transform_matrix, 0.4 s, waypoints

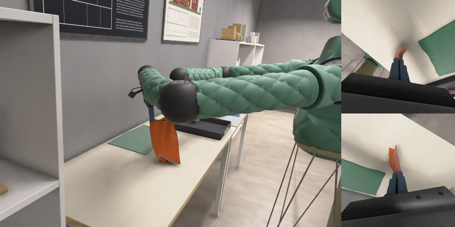R 706 124 242, 4 4 -100, -60 80 0, 3. L 786 187 248, -13 -10 -99, 63 -78 0, 2. Base. Camera 246 1229 618, 38 -88 -28, -91 -41 8
right matrix: -0.798 -0.601 0.043 0.706 -0.600 0.799 0.036 0.124 -0.056 0.003 -0.998 0.242; gripper: 0.003
left matrix: 0.766 0.629 -0.133 0.786 0.620 -0.778 -0.102 0.187 -0.167 -0.004 -0.986 0.248; gripper: 0.002
base: 0.000 0.000 0.000

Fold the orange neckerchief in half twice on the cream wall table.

right matrix: -0.475 -0.880 0.022 0.751 -0.879 0.475 0.043 0.101 -0.048 0.001 -0.999 0.272; gripper: 0.005
left matrix: 0.436 0.897 -0.080 0.798 0.884 -0.443 -0.149 0.192 -0.169 -0.005 -0.986 0.277; gripper: 0.000
